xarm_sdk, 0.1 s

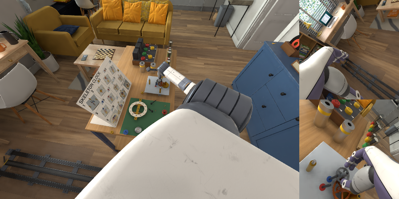R 460 -653 82, 1 -2 -100, 57 -82 3, 28, tips 15 25 124, 23 68 125, 6 69 125, -10 41 65, -22 40 58. L 540 151 523, 0 0 -100, -100 0 0, 96, tips 15 12 123, 21 -106 124, 4 -106 125, -13 -107 122, -28 -104 102. Base. Head -52 55. Camera 95 -57 767, 36 -45 -82, -78 -62 0
right.set_servo_cartesian([460.1, -653.2, 82.2, 178.4, 0.0, 34.4])
right.set_gripper_position(250)
right.move_thumb(15.1, 25.2, 124.5)
right.move_index(23.4, 68.3, 125.1)
right.move_middle(6.4, 68.6, 125.1)
right.move_ring(-9.9, 40.8, 65.3)
right.move_little(-21.5, 40.1, 58.3)
left.set_servo_cartesian([539.6, 150.9, 522.6, 180.0, 0.0, -90.0])
left.set_gripper_position(850)
left.move_thumb(15.1, 12.0, 123.1)
left.move_index(21.1, -105.6, 124.2)
left.move_middle(4.0, -106.2, 125.3)
left.move_ring(-12.5, -106.9, 121.5)
left.move_little(-28.1, -104.4, 102.2)
base.move(0.0, 0.0, 0.0)
head.move(-51.6, 54.9)

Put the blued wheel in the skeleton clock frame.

right.set_servo_cartesian([457.0, -635.4, 103.7, 178.4, 0.0, 35.5])
right.set_gripper_position(251)
right.move_thumb(15.1, 25.3, 124.5)
right.move_index(23.3, 68.2, 125.1)
right.move_middle(6.4, 68.9, 125.2)
right.move_ring(-9.9, 39.8, 65.8)
right.move_little(-21.4, 39.1, 59.1)
left.set_servo_cartesian([539.4, 150.9, 522.6, 180.0, 0.0, -90.0])
